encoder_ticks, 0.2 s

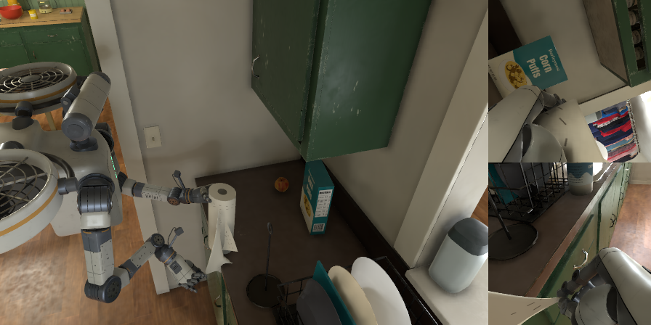R joints -10 27 -49 105 -43 -85 158, 340 -184 949, 66 9 -75, 12 -99 -2, 0, tips 17 42 121, 23 53 126, 5 37 120, -12 46 122, -28 88 110. L joints -2 11 -27 94 2 17 111, 466 -12 1176, 37 -87 32, -93 -37 5, 91, tips 17 8 123, 19 -101 126, 4 -95 127, -12 -96 122, -29 -106 101. Torso joints 808. Camera 249 -1013 2107, 23 76 -60, 96 -29 1
1933,2352,1492,3238,1555,1083,3848,0,17,42,121,23,53,126,5,37,120,-12,46,122,-28,88,110,2021,2177,1742,3114,2071,2240,3313,91,17,8,123,19,-101,126,4,-95,127,-12,-96,122,-29,-106,101,808

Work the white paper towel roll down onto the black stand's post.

1921,2363,1495,3245,1553,1073,3853,0,18,62,112,18,30,116,5,38,121,-12,47,122,-27,88,110,2019,2177,1746,3117,2072,2239,3312,76,15,-15,125,19,-92,128,4,-84,126,-12,-93,122,-29,-106,101,808
